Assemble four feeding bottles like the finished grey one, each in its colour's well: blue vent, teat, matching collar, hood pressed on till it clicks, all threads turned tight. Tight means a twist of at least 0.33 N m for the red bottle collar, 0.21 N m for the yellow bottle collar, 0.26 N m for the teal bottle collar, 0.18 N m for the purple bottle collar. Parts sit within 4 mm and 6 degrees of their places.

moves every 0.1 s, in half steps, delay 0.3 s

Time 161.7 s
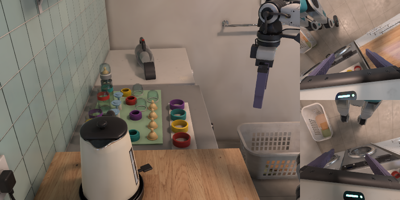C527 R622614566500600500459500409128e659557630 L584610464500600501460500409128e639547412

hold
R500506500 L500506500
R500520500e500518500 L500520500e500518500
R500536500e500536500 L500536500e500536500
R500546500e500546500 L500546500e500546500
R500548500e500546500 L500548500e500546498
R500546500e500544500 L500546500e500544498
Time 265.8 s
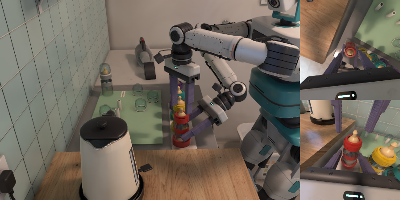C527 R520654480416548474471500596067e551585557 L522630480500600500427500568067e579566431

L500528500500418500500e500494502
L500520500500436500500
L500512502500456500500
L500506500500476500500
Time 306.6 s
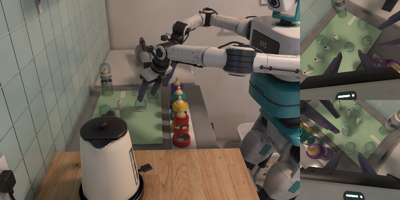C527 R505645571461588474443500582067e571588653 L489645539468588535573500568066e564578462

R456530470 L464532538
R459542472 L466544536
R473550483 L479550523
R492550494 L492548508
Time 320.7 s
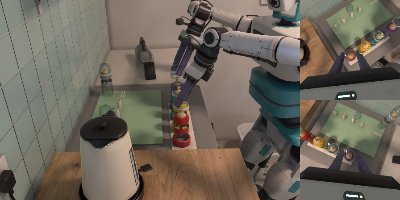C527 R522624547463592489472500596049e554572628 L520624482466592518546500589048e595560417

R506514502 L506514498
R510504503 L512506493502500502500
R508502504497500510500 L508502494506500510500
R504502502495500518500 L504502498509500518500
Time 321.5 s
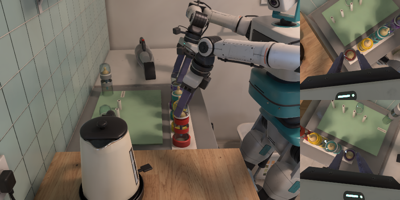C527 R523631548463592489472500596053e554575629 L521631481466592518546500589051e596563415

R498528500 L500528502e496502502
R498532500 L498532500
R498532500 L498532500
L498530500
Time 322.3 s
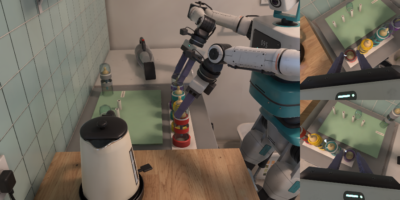C527 R523632547454588487472500596053e554577631 L521632481457588522546500589052e600565412

R500476500 L500476500
R502488500
L498498500
hold
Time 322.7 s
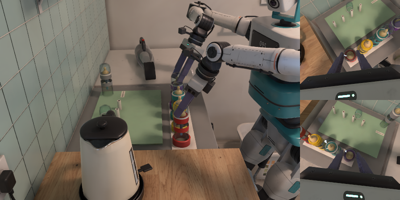C527 R522630547455589487472500596053e555576631 L521630481459588522546499589052e601564412

R500500500
R500502500 L500502500
R500510500e502496504 L500508500
R500514500500498502500 L500514500
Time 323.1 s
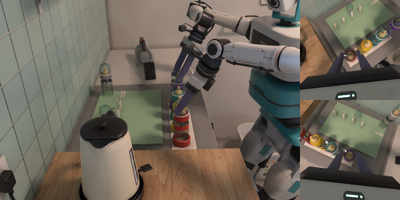C527 R523629547455589487472500596053e555575631 L521629481459588522546499589052e601564412

R500512500 L500512500
R500510500500500500514 L500508500498502500515
hold
L500502500500500500500
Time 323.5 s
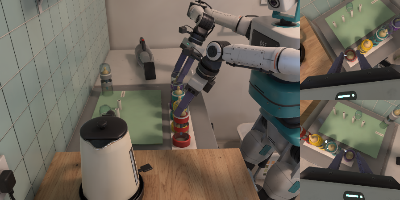C527 R523631547455588487471500596053e555575631 L521631481459588522546499589052e600564412

hold
hold
hold
R500496500 L502496500
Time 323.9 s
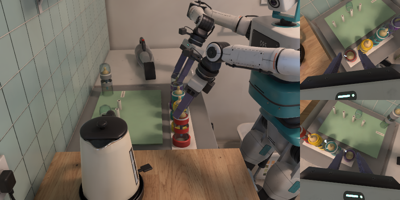C527 R522632547455588487471500596061e555575631 L521632481459588522547500588067e600564412

R500478500 L502480500
R500454500 L500458500
R500426500 L498432500
R486422499 L499426488500500502500e516476501
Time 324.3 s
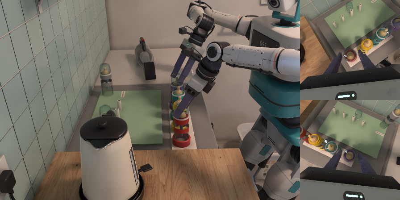C527 R522631547455588487471500596067e555575631 L521631481459588522547500588067e600564412

R447460491498500502500 L498454454502498504500e535498480
R415504484498498504500 L494492420504498506500e548526464
R401532481498498506500 L489516402504498508500
R399544483498498506500 L489520400504498508500
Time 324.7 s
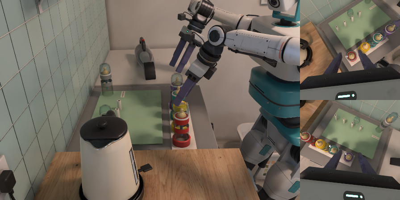C527 R518616547454588486472500596067e555569630 L521616477457588522546500589067e605561411

R399548483498498508500 L491522400502496508500
R399548483498498508500e481526471 L493522406502496508500
R401548483498498506500e480524465 L494518426502498506500
R399546483496498508500 L495512450502498504500
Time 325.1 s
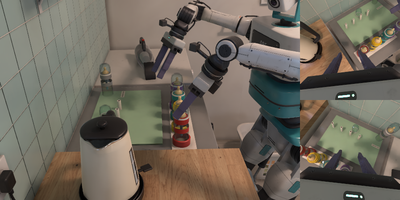C527 R496624543451586485470500595067e551576624 L519620455452584524545500589067e617571402

R399548483496498508500 L497506476
R399550483498498508500
R399548483498500508500
R407546485498500506500
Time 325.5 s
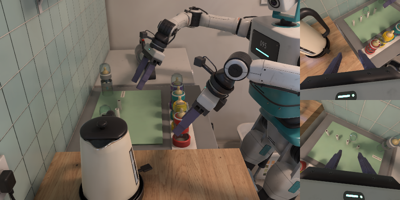C527 R474634539448584483469500595067e547582616 L518623444449582525544500590067e622576399

R425536488498498506500
R447524491498498506500
R474512495
hold
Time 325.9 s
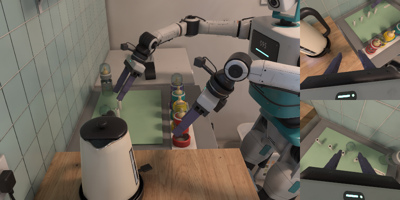C527 R454644536446582482468500595067e543589603 L518623444449582525543500590067e622576399

hold
R482506495
R465514486
R461532482
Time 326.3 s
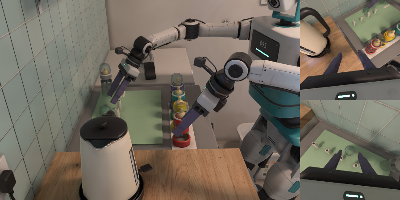C527 R451645535445581481468500595067e543590600 L518623444448582525543500590067e622576399

R465546484
R478550491
R492548496
R498536500
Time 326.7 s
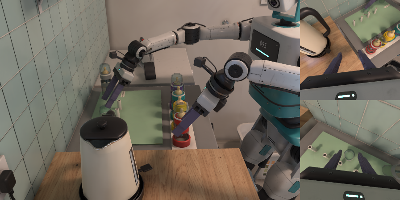C527 R443651532445581481468500595067e542594588 L518623444449582525543500590067e622576399

R500524502
R500510500
R500504500
hold
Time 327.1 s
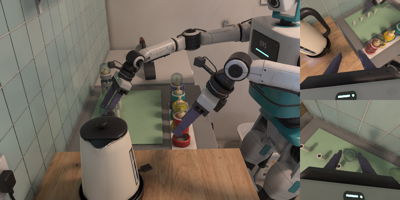C527 R442659532444581481468500595067e543598585 L518623444449582525544500590067e622576399

R500500500500500500473
R500500500
hold
hold
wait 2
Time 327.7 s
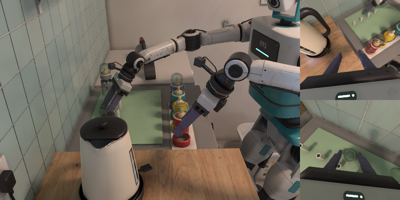C527 R442660532444581481468500595067e543599585 L518623444449582525544500590067e622576399

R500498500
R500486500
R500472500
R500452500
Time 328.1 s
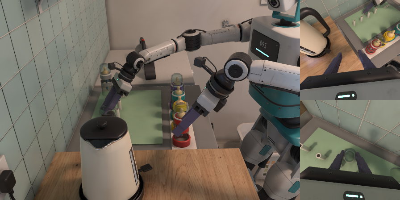C527 R442660532444581481468500595049e543599585 L518623444449582525543500590067e622576399

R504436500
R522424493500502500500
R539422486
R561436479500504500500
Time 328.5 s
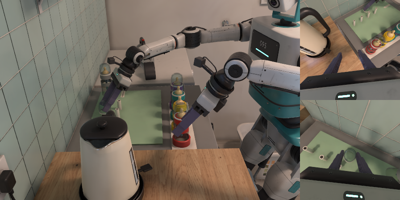C527 R443650532444581481468500595051e542594587 L518623444449582525544500590067e622576399

R579456472
R588470468500504498500
R592474467500506498500e505468522
R592478467e505468514
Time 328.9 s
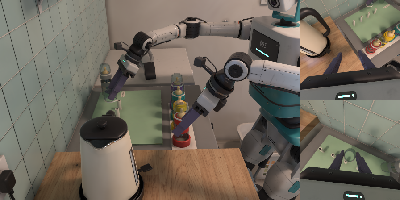C527 R455636527443580482470500595049e543585596 L518623444449582525544500590067e622576399

R592478467500504498500
R592478465500506498500
R592478465
R592476465500504498500
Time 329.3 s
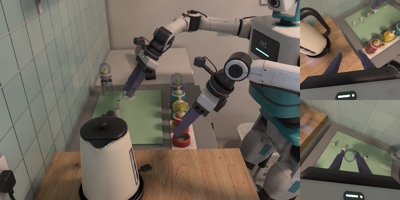C527 R473631521443580484473500596049e543580600 L518623444449582525544500590067e622576399

R594476465500506498500
R594476465502506498500
R592478465502504498500
R590478465500504500500
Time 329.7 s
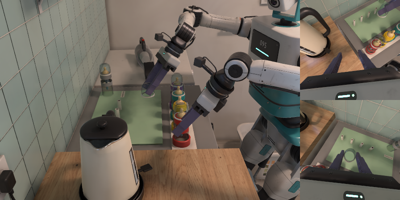C527 R496625513442580486477501597049e544573597 L518623444449582525544500590067e622576399

R586478468500504500500e512468457
R569490475500504498500e510478463
R543502484
R520506493
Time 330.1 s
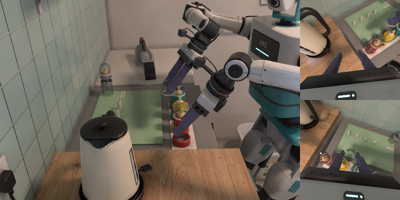C527 R513621506442580488480500598049e545569591 L518623444449582525544500590067e622576399

R506502498500500500500
hold
hold
R494512498503500490500
